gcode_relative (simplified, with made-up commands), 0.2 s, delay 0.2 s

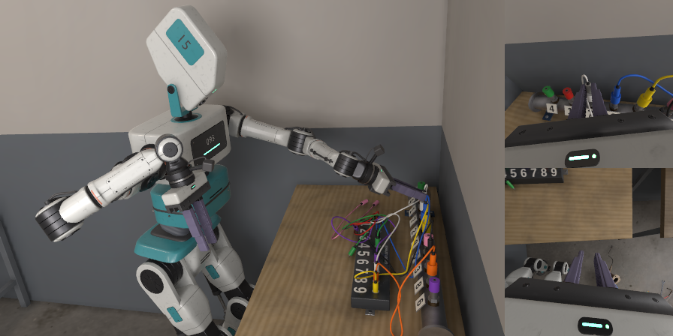R 335 -361 1049, 25 0 -97, 0 -100 0, 27. L 770 168 974, 79 38 -49, 44 -90 1, 12. Base. Camera 942 -1180 1659, -45 81 -39, 89 44 -11

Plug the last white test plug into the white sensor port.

T2 G91 G1 X-0.2 Y-0.2 Z-2.0 A0.0 B0.0 C0.0 S0.2
